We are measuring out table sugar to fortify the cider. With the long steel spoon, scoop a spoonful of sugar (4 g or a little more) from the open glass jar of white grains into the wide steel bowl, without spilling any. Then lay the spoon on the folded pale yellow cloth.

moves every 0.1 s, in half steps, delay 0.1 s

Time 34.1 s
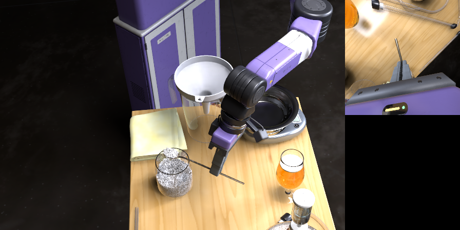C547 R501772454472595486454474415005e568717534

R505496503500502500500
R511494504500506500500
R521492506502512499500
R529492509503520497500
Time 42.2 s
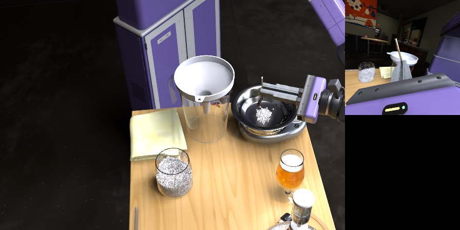C547 R533744501408509538532460586005e614764553

R471472506478496471500
R471474506478498471500
R466480503479498473500
R459488495479498473500
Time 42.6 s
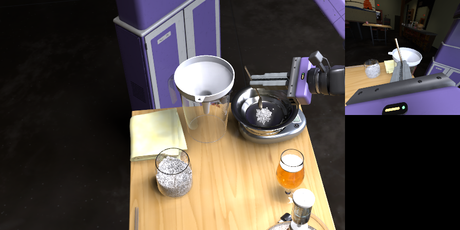C547 R526739501412534533522468592005e616753549

R449500486483500470500
R438512474486502468500
R426526463488502468500
R420534455490502467500
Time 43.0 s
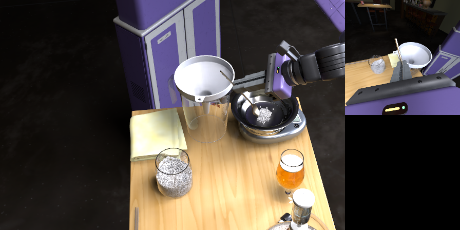C547 R513742495424557530517474595005e606739541

R417538452490502467500
R419542451490502467500
R422544458490504467500
R423542471488506468500
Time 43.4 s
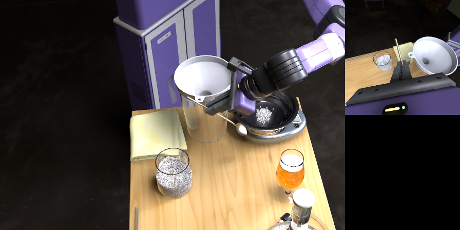C547 R495752485441576528514476596005e581724534

R425540495485510470500
R426538521484514472500
R428536542485518473500
R430534557484520475500
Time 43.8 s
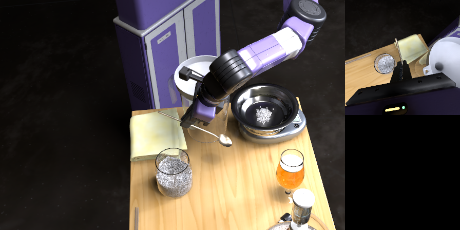C547 R479761488462589524520482596005e559718535

R433534563482522476500
R437536564485522476500
R439538565485522476500
R441538563483520477500
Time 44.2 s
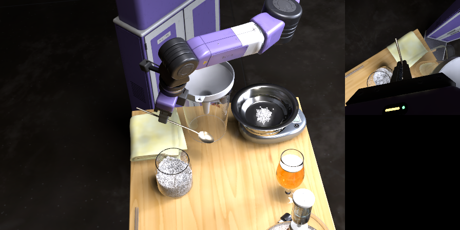C547 R464770501483597517533489594005e545717538

R442538562483520477500
R446538559485522476500
R448538560485522476500
R451540557485522476500
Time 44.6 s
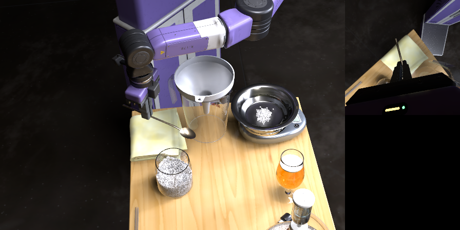C547 R452779514503600507546493588005e528718545

R457542552485520479500
R467546544487516482500
R478548529491510487500
R489550518495506494500
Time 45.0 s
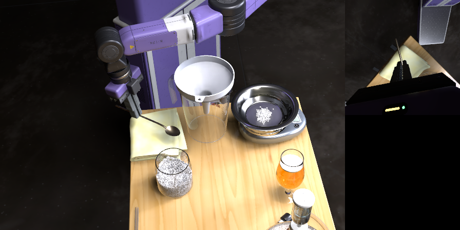C547 R444789523517598497556493583005e513722555

R495546510497504497500
R498536504
R500524503
R503512500
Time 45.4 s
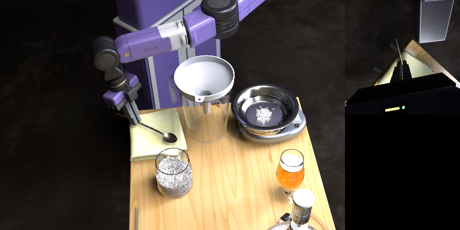C547 R443798524519598495557493582005e511726556

R501504502
hold
hold
hold
R503498503498500501519
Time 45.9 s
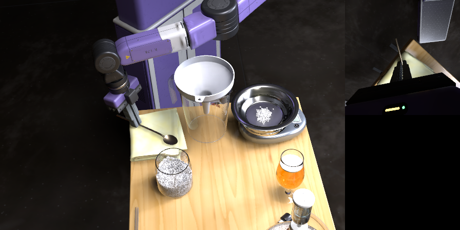C547 R443799524519598495557493582005e511727556

hold
R501496502
hold
R501492502
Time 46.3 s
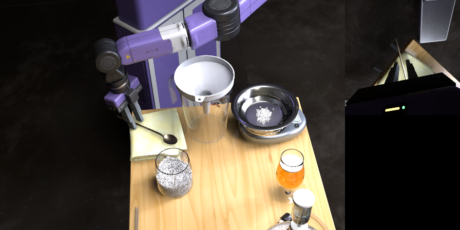C547 R444799524518598495557494582024e512727556

R501482502
R501462502501500502523
R503436503
R503416503500500500536
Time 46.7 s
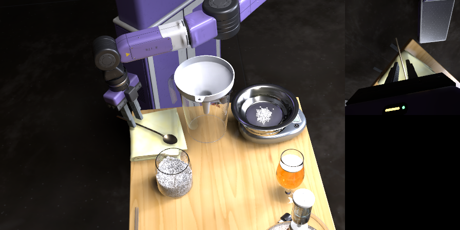C547 R444794524517598495557494582024e513722555

R500408503
R500416503
R501438502
R503462503
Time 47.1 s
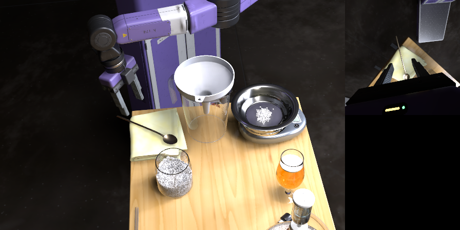C547 R443776524517598495557494582060e512714556

hold
R501494502
hold
hold
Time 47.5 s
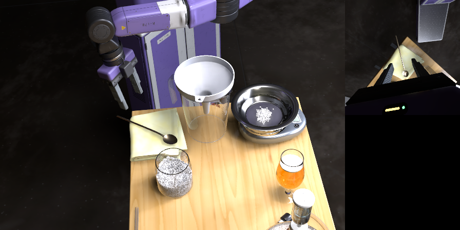C547 R443773524518598495557494582060e511713557

hold
hold
hold
hold
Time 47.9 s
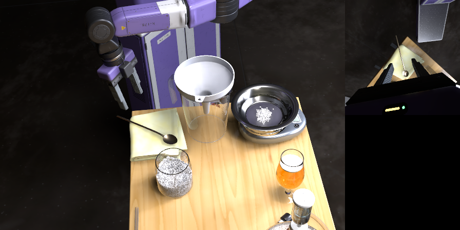C547 R443773524518598495557494582060e511713557

hold
hold
hold
hold
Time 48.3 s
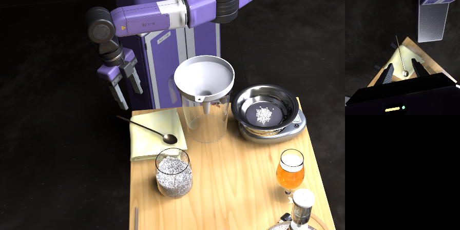C547 R443773524518598495557494582060e511713557

done
